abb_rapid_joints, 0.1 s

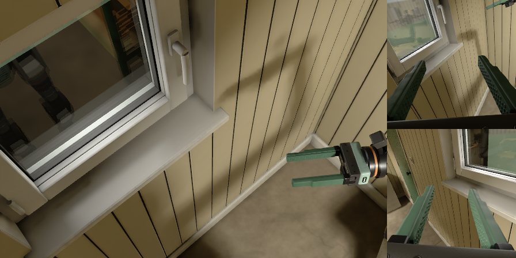R joints 38 68 27 102 -55 80 -4, 378 -337 1435, 59 80 -9, 77 -60 -23, 52. L joints 36 61 46 126 -55 83 0, 269 258 1430, 56 -83 -7, -83 -55 -14, 80. Torso joints 436. Camera 233 21 2269, 37 -28 -88, -65 -76 -3
T_ROB_R: MoveAbsJ [38.2,68.5,26.6,101.8,-55.2,80.1,-4.3], vmax, fine, tool0;
T_ROB_R: g_MoveTo 52.0;
T_ROB_L: MoveAbsJ [36.5,60.6,45.5,126.3,-54.7,83.3,0.4], vmax, fine, tool0;
T_ROB_L: g_MoveTo 80.0;
Set_torso [435.6];

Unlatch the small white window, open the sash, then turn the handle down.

T_ROB_R: MoveAbsJ [45.1,73.7,10.9,101.8,-62.1,67.1,-5.3], vmax, fine, tool0;
T_ROB_L: MoveAbsJ [36.5,60.7,45.5,126.3,-54.7,83.2,0.4], vmax, fine, tool0;
